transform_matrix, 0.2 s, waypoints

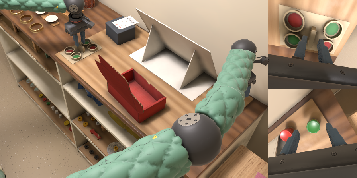R 1093 -40 92, 25 -5 -97, -18 -98 1, 64. L 656 584 67, 0 0 -100, -97 -23 0, 26. Base. Camera 306 -531 939, 35 60 -72, 87 -50 1
right matrix: 0.951 -0.181 0.251 1.093 -0.173 -0.984 -0.051 -0.040 0.256 0.005 -0.967 0.092; gripper: 0.064
left matrix: 0.226 -0.974 -0.004 0.656 -0.974 -0.226 0.002 0.584 -0.002 0.004 -1.000 0.067; gripper: 0.026
base: 0.000 0.000 0.000

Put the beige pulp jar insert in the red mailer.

right matrix: 0.951 -0.180 0.251 1.093 -0.173 -0.984 -0.051 -0.040 0.256 0.005 -0.967 0.091
left matrix: 0.226 -0.974 -0.003 0.656 -0.974 -0.226 0.001 0.585 -0.002 0.002 -1.000 0.041
